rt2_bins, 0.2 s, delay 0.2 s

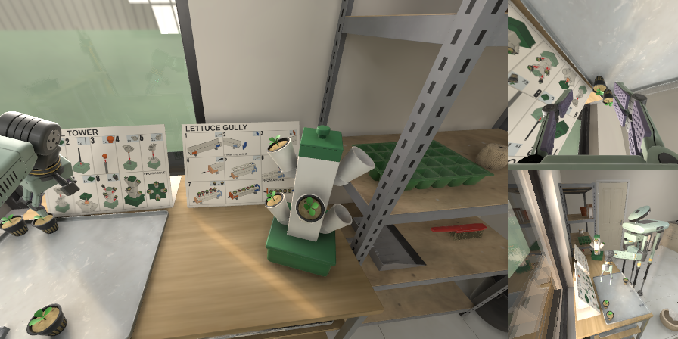R 793 356 973, 32 37 -87, -76 65 0, 68. Base. Head -18 36. Camera 239 -27 1364, 77 -25 -59, -31 -95 0

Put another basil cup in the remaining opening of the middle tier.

0 145 158 117 128 128 143 110 128 128 128 128 128
